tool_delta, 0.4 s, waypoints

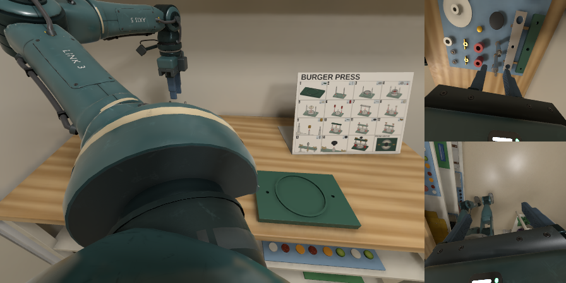R 350 220 -269, 0 100 0, 30 0 -95, 110. L -124 259 578, 0 100 -1, 18 1 98, 36. Base. Head 72 39. Camera 483, 0 64 77, 100 0 0

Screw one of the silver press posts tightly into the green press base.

R500500499 L508509512499500493501
